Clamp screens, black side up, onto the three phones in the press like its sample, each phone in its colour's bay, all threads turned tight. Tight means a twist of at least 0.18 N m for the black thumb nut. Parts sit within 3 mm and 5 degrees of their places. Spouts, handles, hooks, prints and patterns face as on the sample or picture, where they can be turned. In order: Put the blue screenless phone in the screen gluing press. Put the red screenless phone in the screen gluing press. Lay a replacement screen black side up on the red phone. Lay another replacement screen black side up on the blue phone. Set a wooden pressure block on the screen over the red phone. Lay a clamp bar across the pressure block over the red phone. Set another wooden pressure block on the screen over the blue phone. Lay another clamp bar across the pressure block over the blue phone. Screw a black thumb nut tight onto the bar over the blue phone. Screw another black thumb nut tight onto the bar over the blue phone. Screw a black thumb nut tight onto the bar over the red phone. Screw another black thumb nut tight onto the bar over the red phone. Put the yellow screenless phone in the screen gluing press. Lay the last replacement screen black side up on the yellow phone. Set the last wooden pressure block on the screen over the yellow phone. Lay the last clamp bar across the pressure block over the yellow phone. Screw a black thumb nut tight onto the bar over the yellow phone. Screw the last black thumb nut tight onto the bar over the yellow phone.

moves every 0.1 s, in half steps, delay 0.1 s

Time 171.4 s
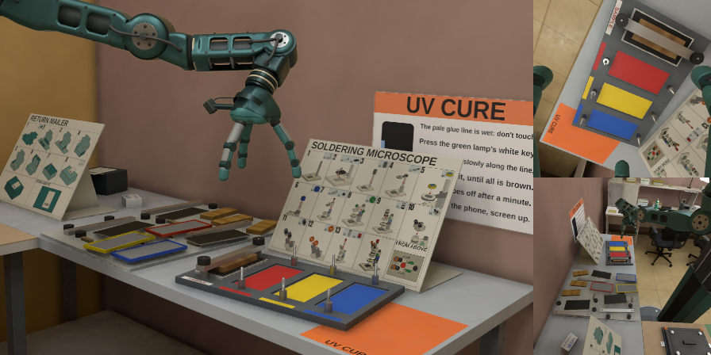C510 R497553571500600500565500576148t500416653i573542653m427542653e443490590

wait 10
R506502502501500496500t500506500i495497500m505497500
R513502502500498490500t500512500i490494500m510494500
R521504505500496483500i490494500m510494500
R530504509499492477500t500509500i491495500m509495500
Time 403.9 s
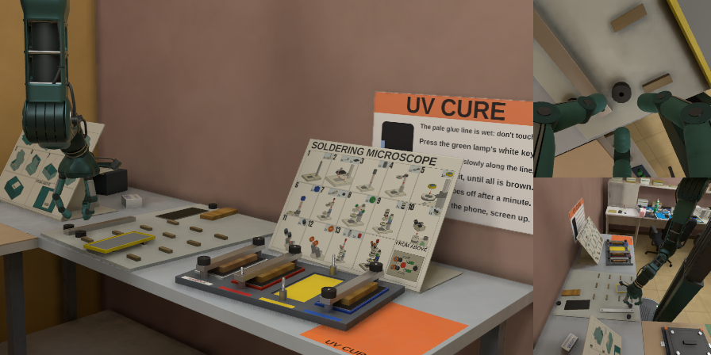C510 R386598654500600500482500402038t500473652i523514653m476514652e396532573

hold
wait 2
R500506500t500501500i498499500m501499500
R500516500t500502500i497498499m503498499
R500528500t500505498i493496497m507496497
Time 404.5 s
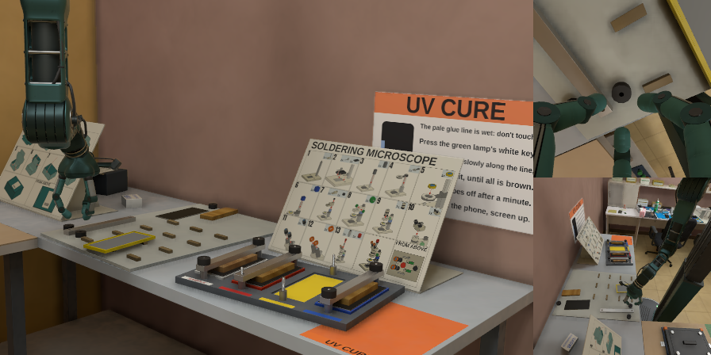C510 R386599654500600500482500402037t500473652i523513653m477514652e396532573

R500536500t500501500i499499500m501499500
R501540502t500503499i496498499m504498499
R501540502t500499502i503502502m497501502
R500532500502502499500t500499501
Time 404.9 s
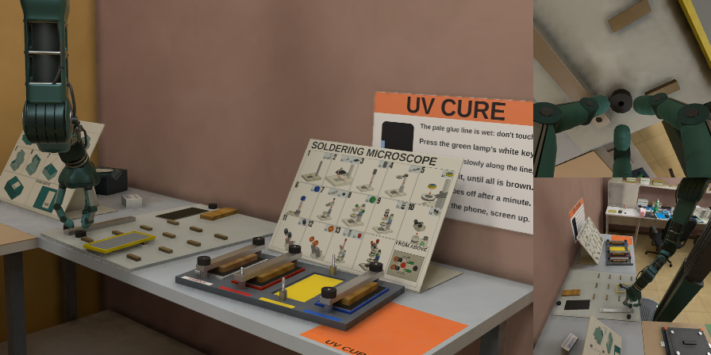C510 R386606654500600500482500402029t500476651i519511651m481511651e395532575

R500522500i503502501
hold
hold
Rt500503500i498499500m502499500
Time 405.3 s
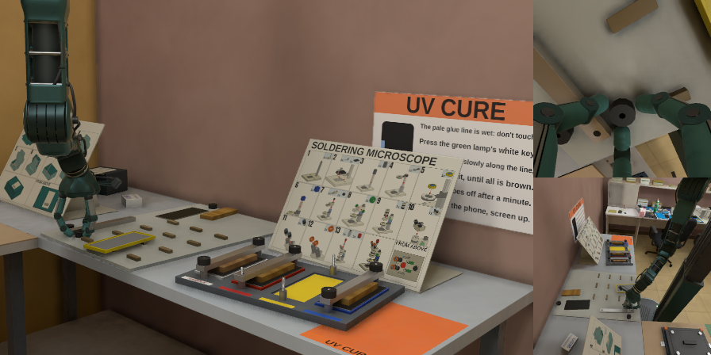C510 R386610654500600500481500402033t500475653i521512652m478512652e395532575

Rt500505500i496498500m504498500
Rt500505500
Rt500505500i496498500m505497500
Rt500505500i496498500m505497500
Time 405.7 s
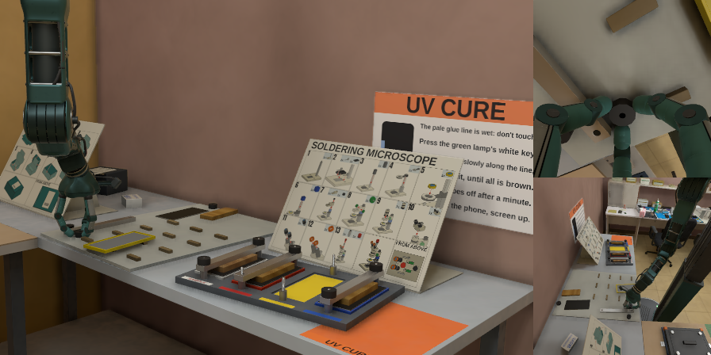C510 R386610654500600500481500402026t500480653i518511653m481511653e395532575

Rt500500499i500500499m505497500
Rt500503498i497498498m504498498
Rt500506497i492496496m508496496
Rt500510496i488493495m511494494
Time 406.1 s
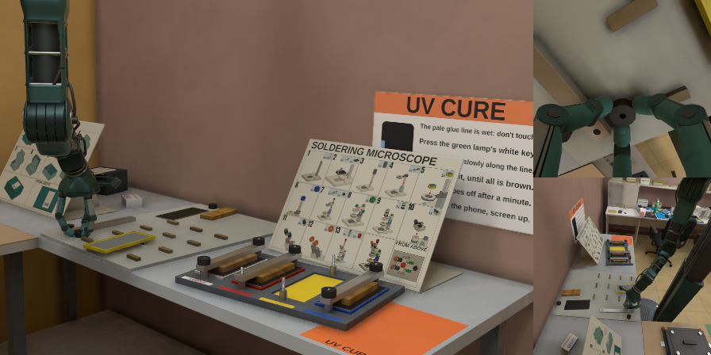C510 R386610654500600500481500402024t500481652i518510652m482510653e395532575

Rm511494494
hold
hold
R500490500
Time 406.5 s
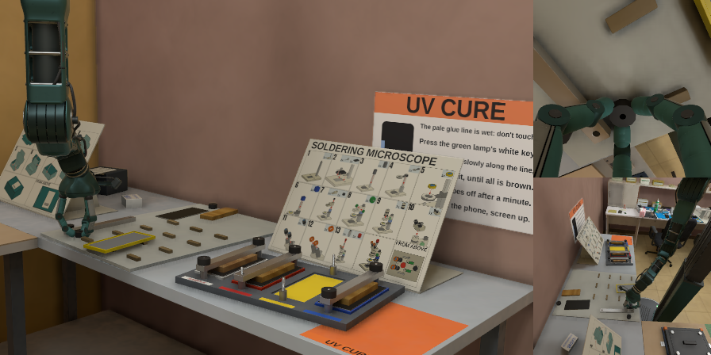C510 R386610654500600500481500402022t500481652i517510652m483510652e395532575

R500478500m510494495
R504462498500506500500t500507497i491494495m508495496
R510450498500514500500t500506498i492495496m507496497
R528442494500522500500
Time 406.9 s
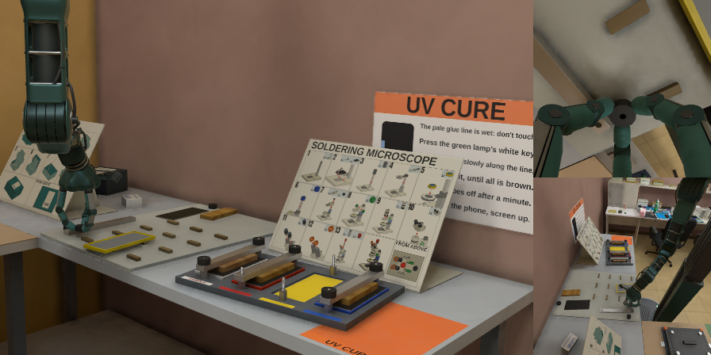C510 R387605654500600500478500402022t500481652i517510652m483510652e396532574

R550444488500528500500
R573452477500534500500t500507497i492495496
R589460468500536500500t500508497i491494496m509495496
R595472459497538499500t500509496i490493495m510494495
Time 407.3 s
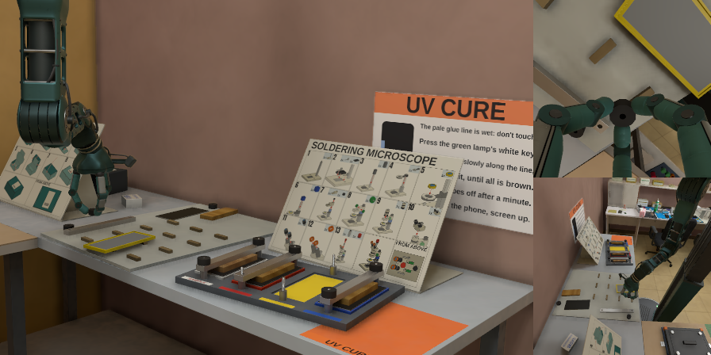C510 R401593650499600501455501411023t500481652i517510652m483510652e394531567

R596482454497538499500i489493495
R596490450499540498500i489493495
R596494445499540498500
R592498442499540498500
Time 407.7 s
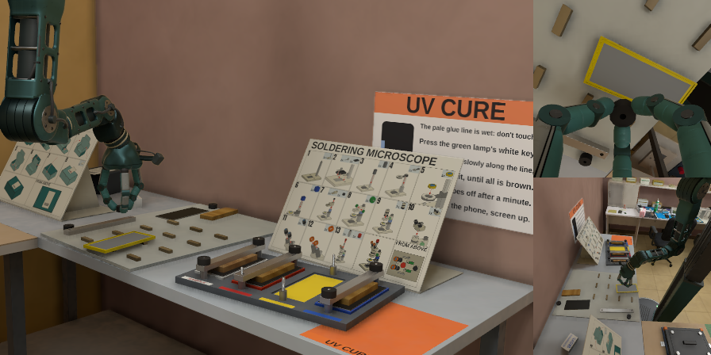C510 R420590639499600500432500427022t500482652i517510652m483510652e387530564

R589500444499538498500
R583502446499538498500
R578502449499538498500
R576502450499540498500
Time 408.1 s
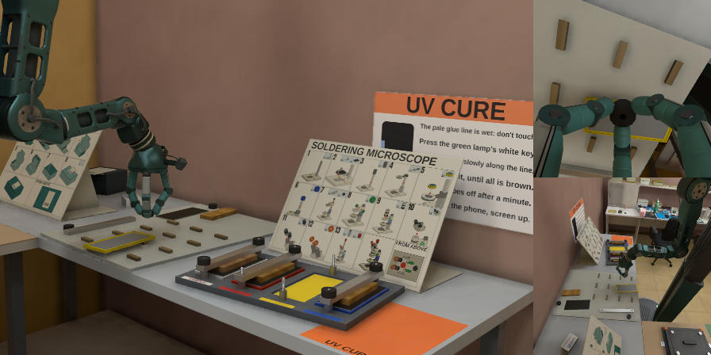C510 R437590628499600500415499448022t500482652i517510652m483510652e382530567

R578502449499540498500
R579504446499538498500
R581504441499538498500
R584502438499540498500
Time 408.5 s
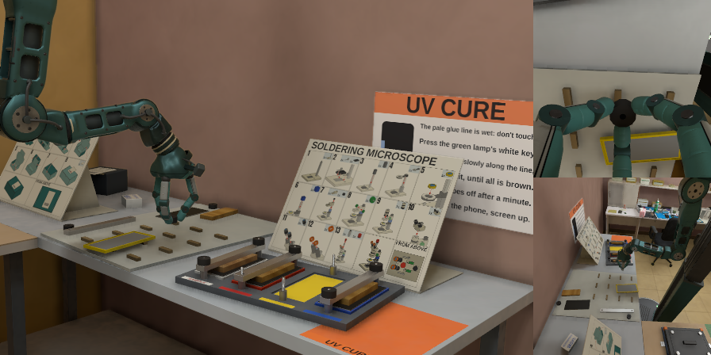C510 R451590619499600501405500470022t500482652i517510652m483510652e381531573

R585504430497540499500i489492494
R584504424497538499500i489492494
R585504417499538498500i489492494
R583504407499538498500i489492494
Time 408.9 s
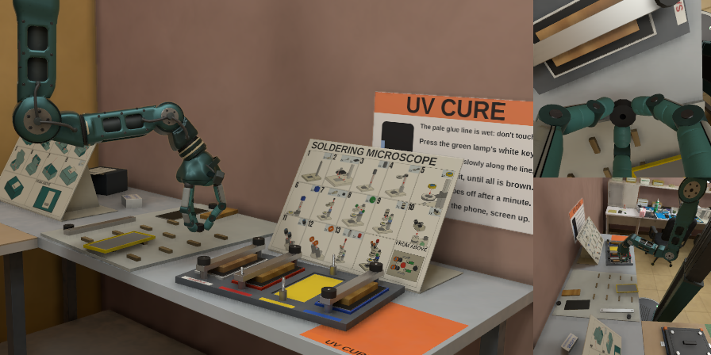C510 R470591602500600501400500502022t500481652i517510652m483510652e390532581

R581506399497540499500i490492494
R574508393497540499500i490492494
R566508395497538499500i490492494
R551508404497534499500i490492495
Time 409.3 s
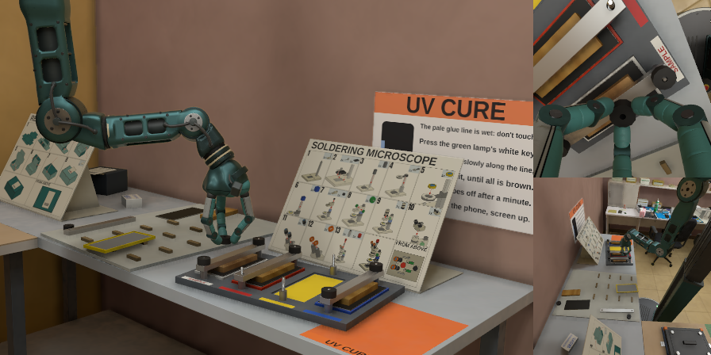C510 R484592583500600501403499526022t500481652i517510652m483510652e400532583

R540508418499532498500i490492495
R528508432499526498500i490492495
R522508446497520499500i490492494
R513506461497514499500i490492494
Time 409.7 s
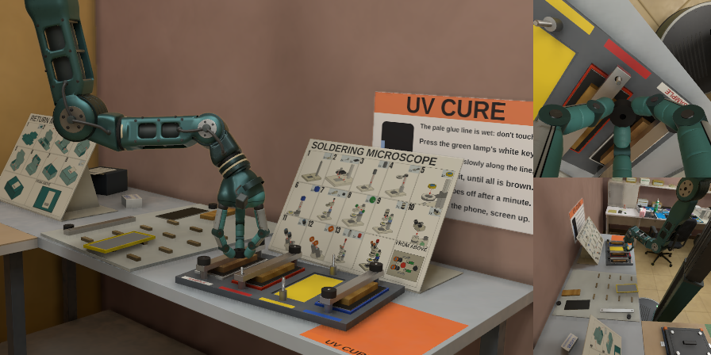C510 R492594565500600501412500547022t500482652i517510652m483510652e411531581

R509506476500510500500i490492494
R505502487500506500500i490492495
Ri490492495
Ri490492495
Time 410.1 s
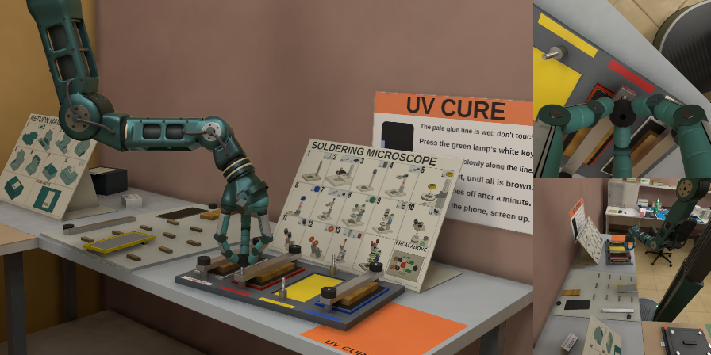C510 R493595562500600501414500551022t500482652i517510652m483510652e413530580

Ri490492495
Ri490492495
R497504499i490492495
R497508497i490492495
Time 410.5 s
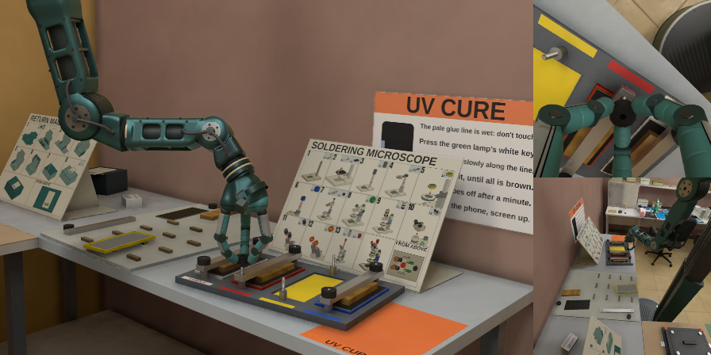C510 R493595562500600500414500551022t500482652i517510652m483510652e413530580

R497510497i490492495
R500510500i490492495
R500512500i490492495
R500512500i490492495
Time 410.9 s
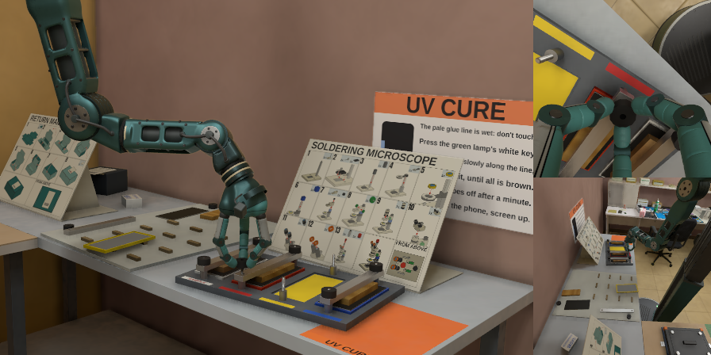C510 R493597562500600500414500551022t500482652i517510652m483510652e413530580

R500512500i490492495
R500512500i490492495
R500508500i490492495
R500504500i490492495
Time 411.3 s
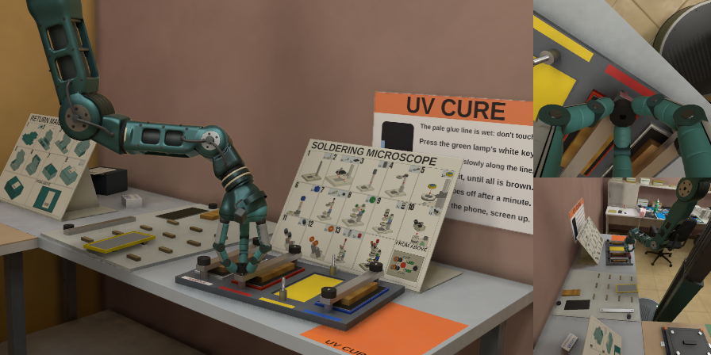C510 R493600561500600500414500551022t500481652i517510652m483510652e413530580

Ri490492494
Ri490492494
Ri490492494
R499500503t500505498i494495498m506497498
R498500505t500501500i499500500m501500500
R497500508t500499500i501500500m499500500
R495502509t500499500i501501500m498501500
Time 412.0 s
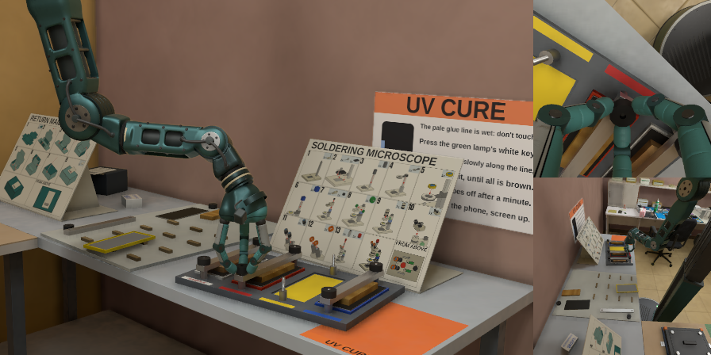C510 R493599562500600500414500551024t500480653i518510652m483510652e413530580

R494502511t500499499i501501499
R496500511t500499499i502501500m497502500
R495500513t500493499i507504500m493504500
R491500519t500493499i507504500m493504500
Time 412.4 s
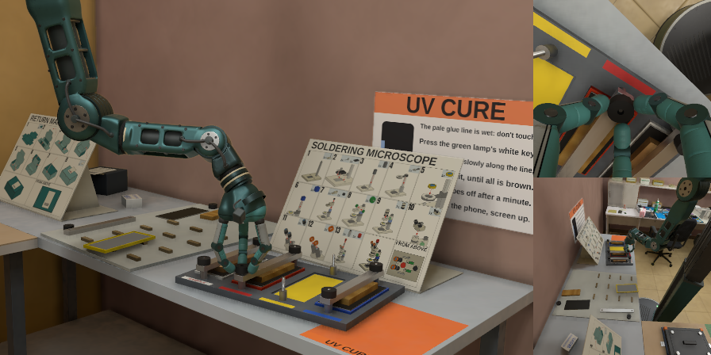C510 R492600563500600500414500551030t500476653i520511652m481511652e412531580

R485500511t500493499i505503500
R477500484t500496499
R466500469
R450500483498498501500t500502499
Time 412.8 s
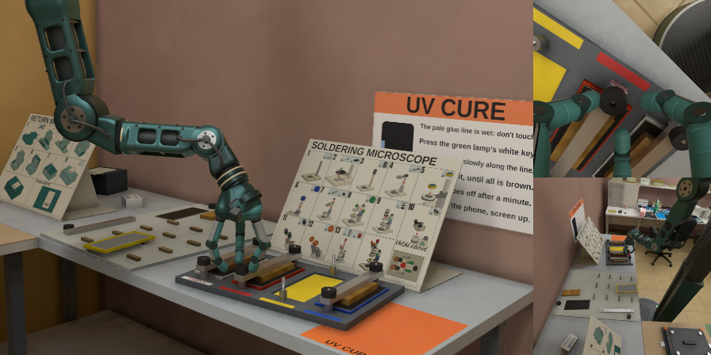C510 R490600564501600500414500551047t500465653i526515652m474515652e409531581

R450500512t500505499
R466500540t500508498
R495500555t500511498
R533500553t500511498
